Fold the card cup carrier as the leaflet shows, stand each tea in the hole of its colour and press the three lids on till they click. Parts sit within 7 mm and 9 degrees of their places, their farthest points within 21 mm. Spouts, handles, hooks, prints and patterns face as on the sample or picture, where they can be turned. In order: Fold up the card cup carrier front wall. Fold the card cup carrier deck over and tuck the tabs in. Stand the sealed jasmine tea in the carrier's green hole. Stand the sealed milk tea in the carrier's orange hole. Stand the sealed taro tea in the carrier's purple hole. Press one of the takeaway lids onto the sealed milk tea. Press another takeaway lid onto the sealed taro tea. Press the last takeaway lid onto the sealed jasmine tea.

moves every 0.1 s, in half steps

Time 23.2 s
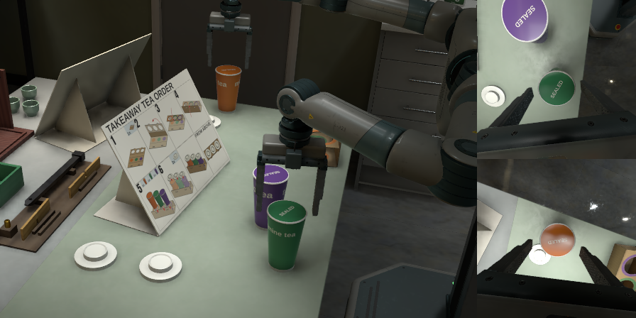C530 R501690728500600500600500494112e586629739 L538696525500600500600500494112e607636476

L503568499
L503552499
L502530501
hold
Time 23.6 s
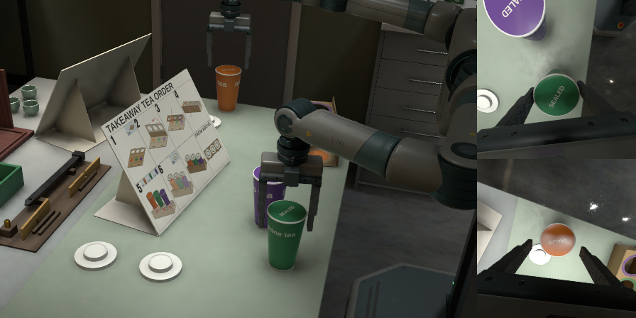C530 R501690728500600500600500494112e586629739 L538705525500600500600500494097e608637476

hold
L503496503499500502490
hold
L501498503
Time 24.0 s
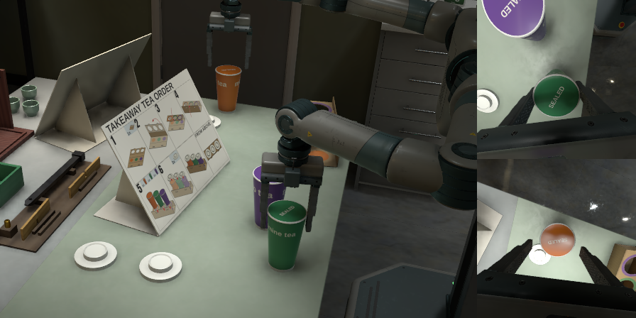C530 R501690728500600500600500494112e586629739 L538706525500600499600500494090e608637475

L501496503
L501492503
L503478503
L503456505
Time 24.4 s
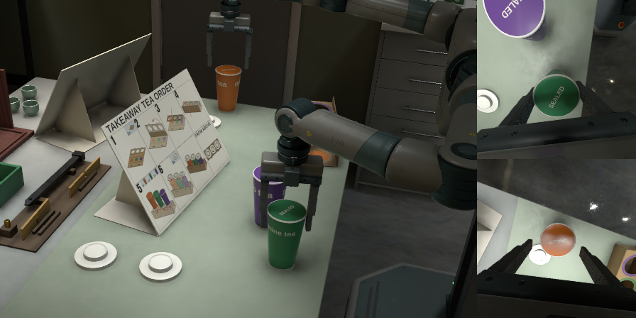C530 R501690728500600500600500494112e586629739 L538705525500600499600500494090e608637476

R506498502 L507420519
L511390533
L513374552500500500500e465470518
L516372564e456464522
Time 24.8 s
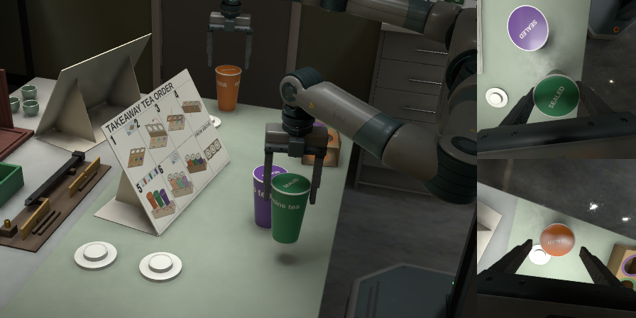C530 R502690728500600500600500494112e587629739 L540687531500600500600500494090e605635477

L518374570e447456528
L521376574
L521384582
L524400591
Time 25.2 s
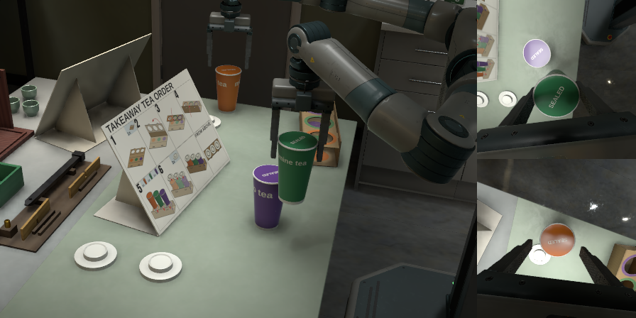C530 R501690728500600500600500494112e587629739 L542670541500600499600500494090e597627481

L527432609
L533464625
L534486634e427456561
L535494638e424454569
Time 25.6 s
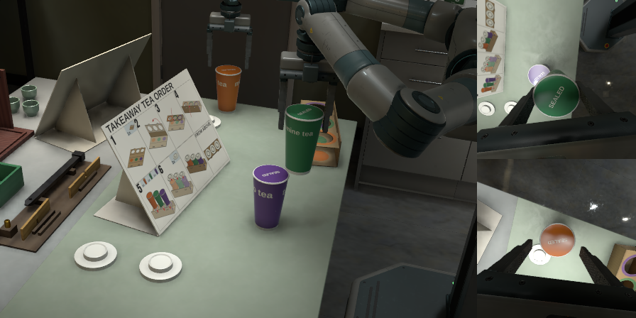C530 R501691728500600500600500494112e587629739 L547662564500600499600500494090e585620490

L535500638e421456578
L537506639e420462584
L537514639e422462591
L535516638
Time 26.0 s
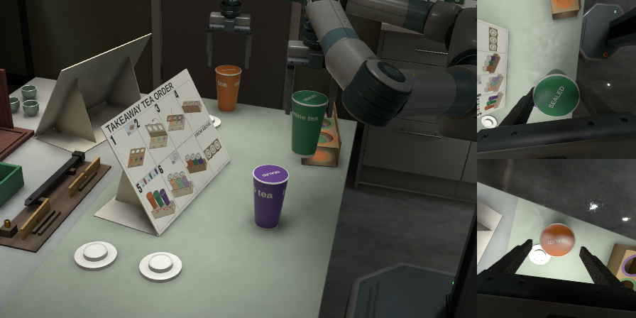C530 R501690728500600500600500494112e587629739 L553664587500600499600500494090e572612504

L535518638
L535516638
L537518639e431476623
L537518639e437476629
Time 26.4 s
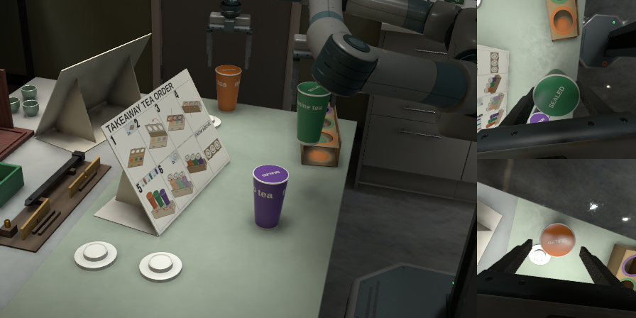C530 R501691728500600500600500494112e587629739 L558667607500600499600500494090e559607524

L535518638e444478635
L535518638e451484640
L535518638e458490642
L535520638e466494644
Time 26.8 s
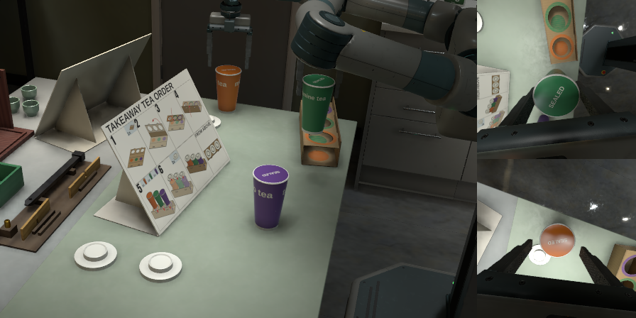C530 R502691728500600500600500494112e587629739 L563671631500600499600500494090e551603548

L533518638e474498645
L533518638e481500643
L533518636e489504643
L533518636e498506642
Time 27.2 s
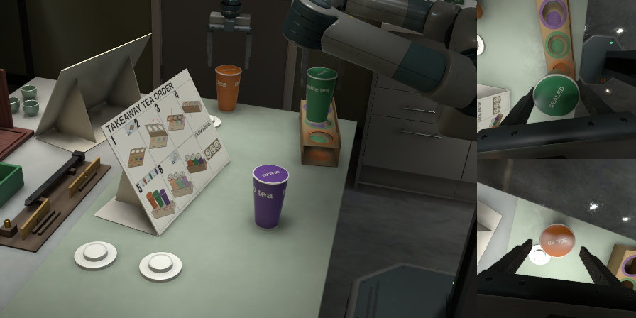C530 R502690728500600500600500494112e587628739 L570675657500600499600500494090e547602573

L534518634e506510638
L532518627e511514627
L524512604e512514602
L519508575e511510573
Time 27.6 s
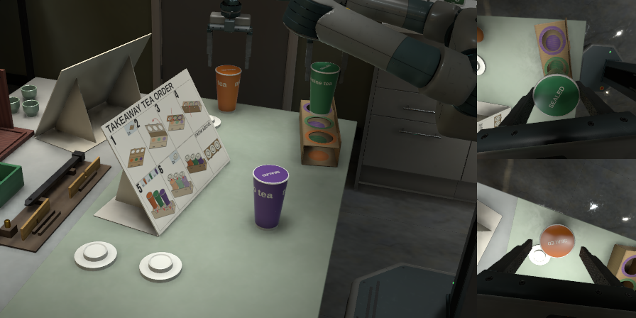C530 R502691728500600500600500494112e587629739 L574678676500600499600500494090e549603596

L510502541
hold
hold
L501496498502500501500
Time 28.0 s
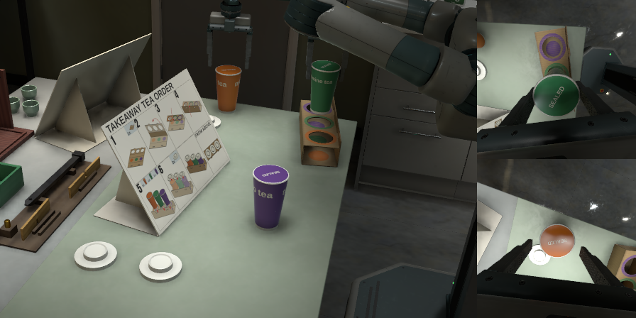C530 R502691728500600500600500494112e587629739 L576679681500600499600500494090e550604601

hold
R504500499 L501498498
R504508508 L501508498
R505524516 L501522496
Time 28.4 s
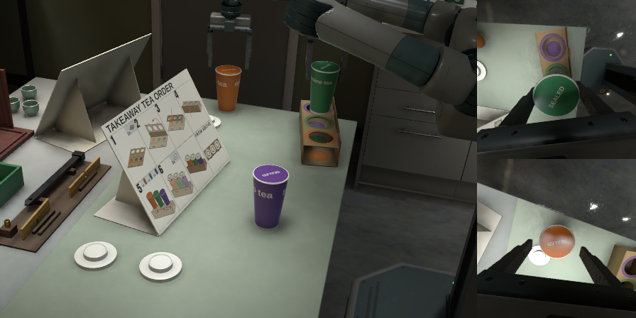C530 R502691729500600500600500494112e587629740 L575680681500600500600500494090e550604601

R506550514 L503548497
R506570508500500500485 L503570499
R504572499 L503584499
R503556499500500500476e497530491 L501586498
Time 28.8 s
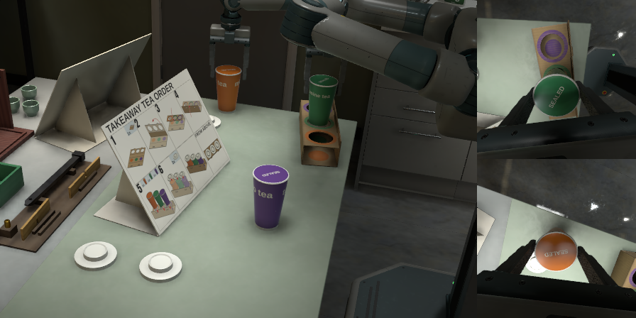C530 R502702731500600500600500494090e587635741 L575693681500600500600500494090e548611602

R503532499 L503572497
L503556497
L501540498e496528505
R505510497 L498528499e497518501
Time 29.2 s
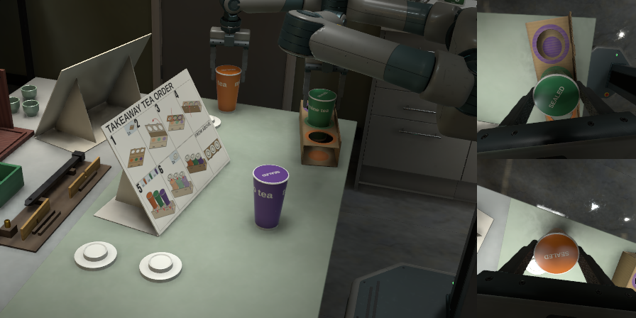C530 R502704731500600500600500494090e587636741 L576703681500600500600500494090e547619603

R505494497 L500514500e499508502
R511474493 L500506500500500500522
R524446478
R542418459 L503496499
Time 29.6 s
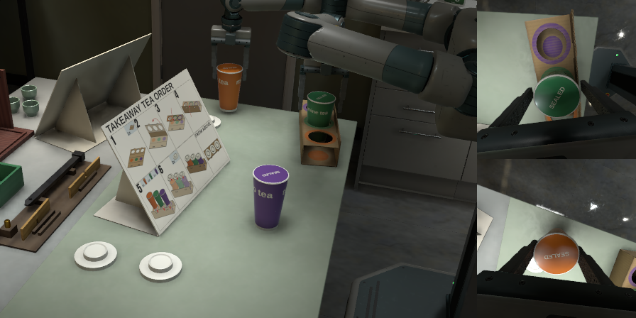C530 R504700729500600500600500494090e588634742 L575705681500600500600500494112e547619603

R561412437 L505478497
R576416423e526456537 L504456495
R583426415e527460534 L502422494
R583430413e520462523 L496400484
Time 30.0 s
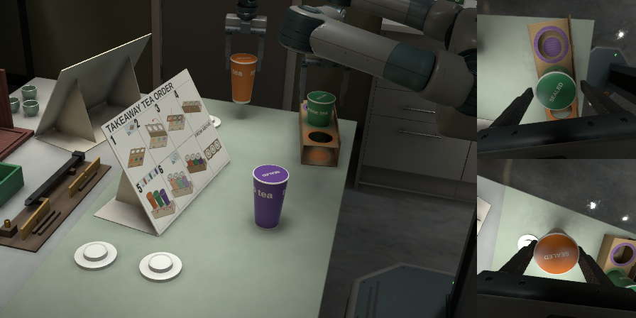C530 R514689718499600500600501494090e593627750 L575699681500600500600500494112e547616603

R585436409e514470515 L484414451
R585434409e510468507 L471446411
R585436409e508466502 L457480380
R582434410e507460498 L453494368
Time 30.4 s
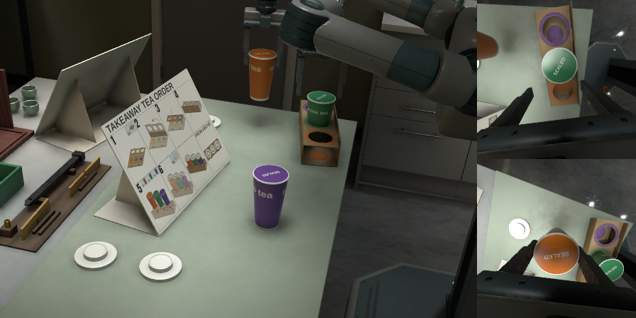C530 R530677702499600500600501494090e597621753 L570688667500600500600500494112e546609589

R584436411 L451502366500500500500
R586434411 L453504366
R586436411 L453504366e507516356
R586436411 L453502366e515514356
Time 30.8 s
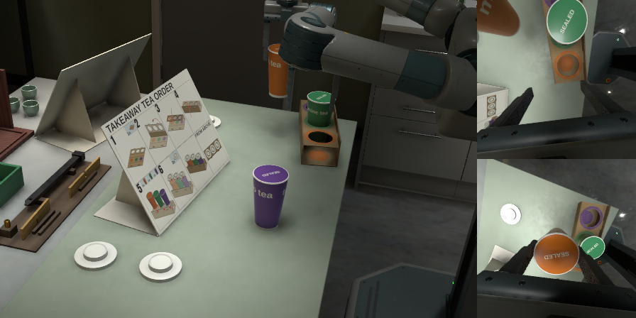C530 R542669689499600500600501494090e597614752 L562688647500600501600500494112e545611564

R587446409 L453502366e523518357
R589456408 L453502366e531520359
R592474405 L453504366e539522366
R592484405 L453504368
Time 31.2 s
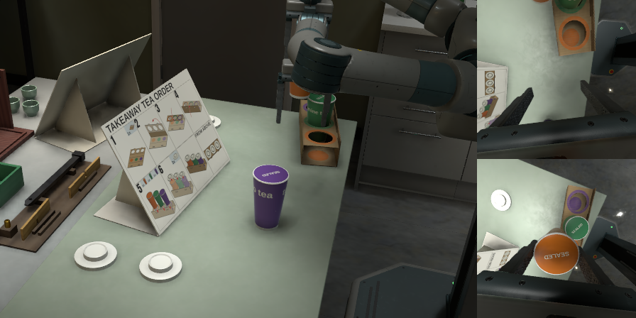C530 R559661671499600500600501494090e596607747 L552689621500600501600500494112e550614539

R590494404 L453504368
R586500411e478478449 L453502368
R570506429e480484456 L453502368
R551508451e485492468 L453502368
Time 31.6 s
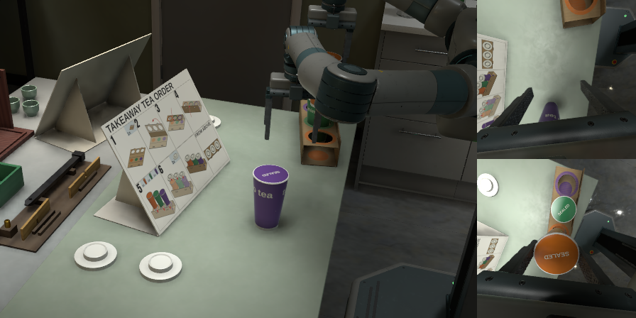C530 R572662657499600501600501494090e593603740 L544690598500600501600500494112e560619517

R529506473e491500482 L452502370
L454502373
L453502375
L457502380499500502500
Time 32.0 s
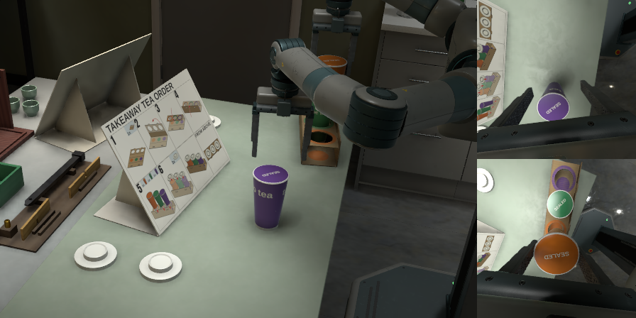C530 R574664655500600500600500494090e592603737 L536691578500600501600500494112e572623501

L466502400e548516452
L476500428e535506467
L487498460e517500484
Le503504497
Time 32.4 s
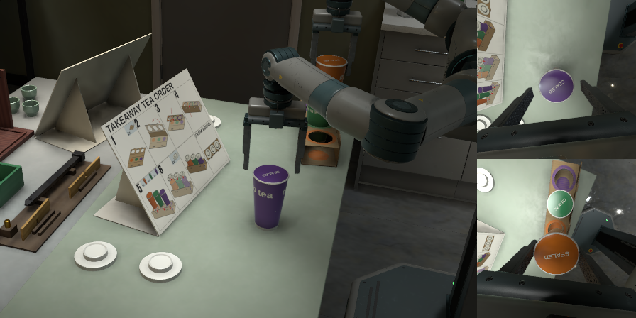C530 R574663654500600500600500494090e592603738 L531691564500600501600500494112e580626493

hold
hold
L502498501500500500500
hold
hold
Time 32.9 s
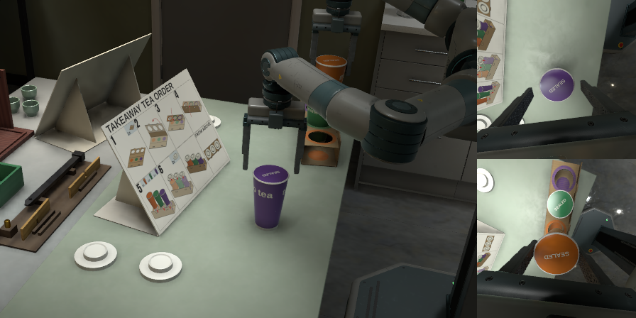C530 R574663655500600500600500494090e592603737 L530691563500600501600500494112e580626493

R501510503 L504510501
R501528504 L504528501
R501558504 L505552504
R501582504 L503566503500500500485
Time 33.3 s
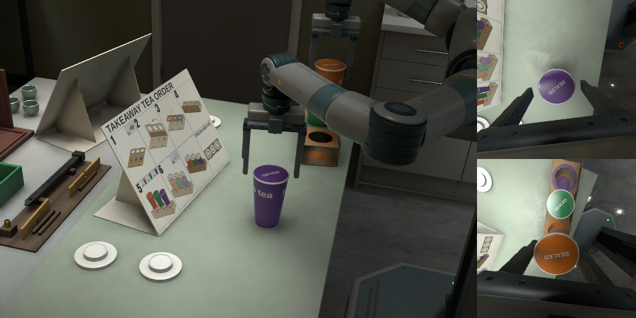C530 R574667655500600500600500494090e591606738 L531694563500600501600500494112e580628493

R501600503 L505562504
R503610503 L503548503500500500486
R504610501e485572502 L504526501
R504606501e487568500 L502518501
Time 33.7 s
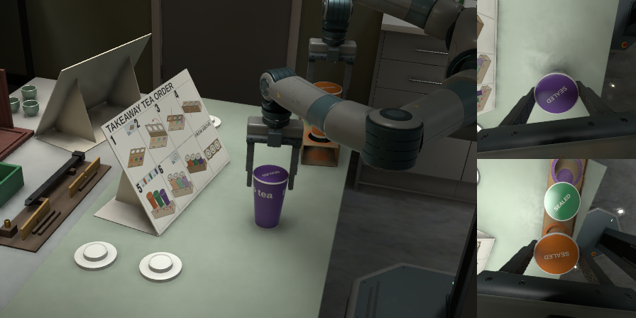C530 R574687655500600500600500494090e588618739 L531703564500600501600500494090e579630493

R502588501e490556497
R502568501e492546498 L502506501e497496503
R502546501e494532498 L504488501e499490504
R504532501e496524499 L506468508e496480507
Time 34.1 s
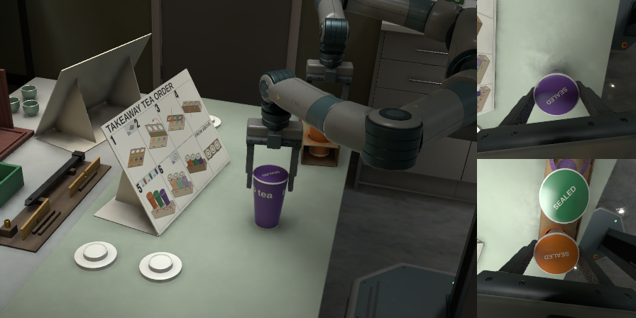C530 R574701655500600500600500494090e586627739 L531704564500600501600500494090e579630493

R504516501e498514499 L515440534e485474516
R506506502500500500522e499504497 L524416566
Re499502497 L533412596499500502500
R503496503 L536422614
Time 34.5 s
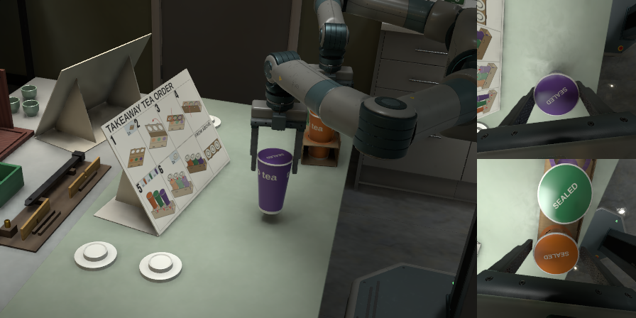C530 R574704655500600500600500494112e586628739 L534694572500600501600500494089e575625498

R501482503 L538432621
R501462503 L541438624
R499432510 L543438624e438454592
R496410526500500500491 L543438624e442448599
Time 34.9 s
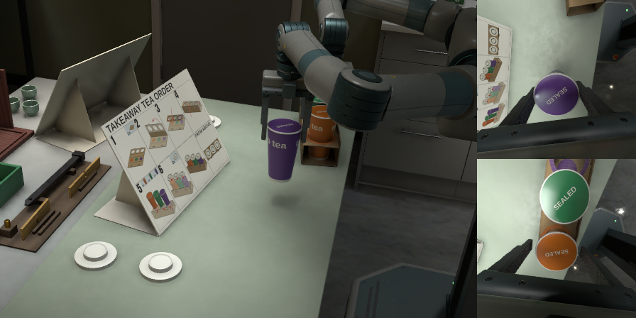C530 R573699656500600500600500494112e587625739 L540683593500600500600500494089e564617512

R484414558 L543440624e447446603
R475436588500500500493 L543440624e452446609
R467462613 L541440624e459444613
R462478624500500500492 L541438626
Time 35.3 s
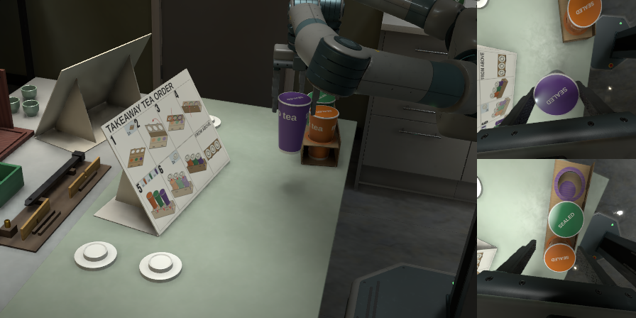C530 R569686668500600500600500494095e594619749 L547674614500600500600500494089e556608530

R463484627 L541440624
R463486627502500501492 L542440622
R461486626 L542446622e482454626
R461486626502500501493 L543454626e487458630
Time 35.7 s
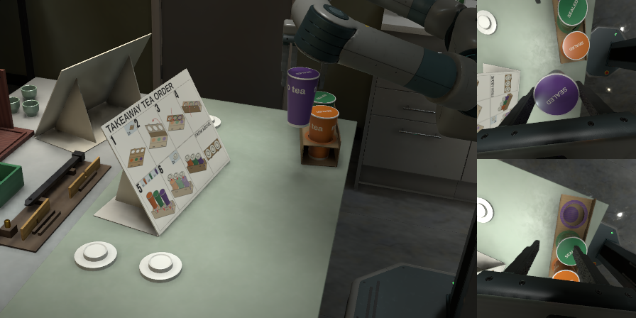C530 R563684687500600500600500495079e605620763 L553666633500600500600500494089e551599550

R461486626 L544468629e492466634
R461486626499502502492 L545482631e495476637
R461486626 L545492631500500500500e501484639
R461486626 L545494631e508488638
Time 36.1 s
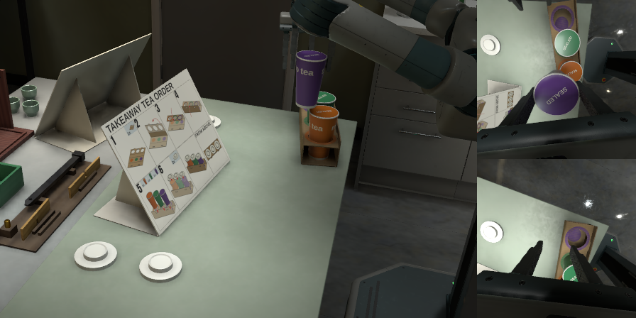C530 R555682712500600499600500494064e615622773 L561661658500600500600500494089e551593574

R462486624502500501500 L545496631e514494638
R460486624 L543496631e519498636
R460484624 L543496631e526502634
R460486622 L543496631e534504634
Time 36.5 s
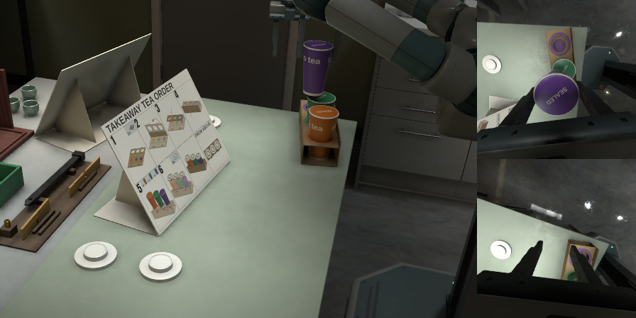C530 R548680734501600499600499494064e621622777 L568661681500600499600500494089e554592598

R463486620 L545496627e540508629
R464486610 L543496620e543510620
R470488589 L534502594e536514595
R479490562 L522510565e525518568
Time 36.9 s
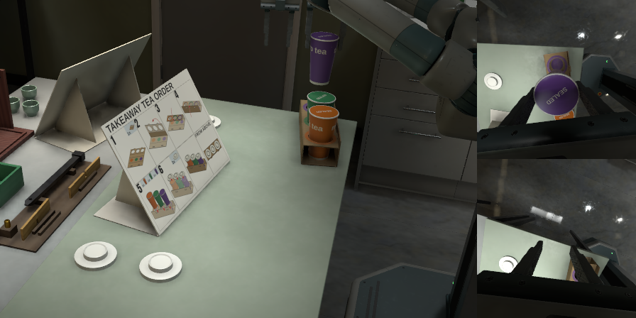C530 R542678754501600499600499494064e623623778 L576662703500600499600500494089e561593619

R490494532 L511510531e512514537
R496494511 Le504510516
R500496500 L503496499
hold
